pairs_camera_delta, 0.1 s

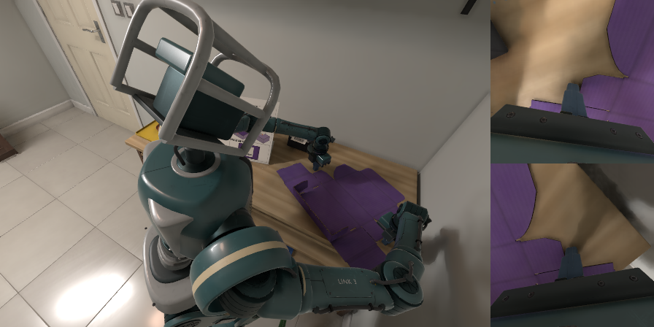R 521 287 810, 11 66 75, 42 65 -63, 0. L 343 22 1068, 10 65 75, 43 65 -62, 0. Base. Camera 776, 3 -71 -71

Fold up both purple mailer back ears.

R: position x=-4 y=-6 z=+7 rotation rx=+0.4 ry=-0.8 rz=+0.1 | L: position x=+3 y=+8 z=-5 rotation rx=-0.4 ry=+0.1 rz=+0.1 grip=+1 | base forward=+0 left=+0 turn_left=+0.0
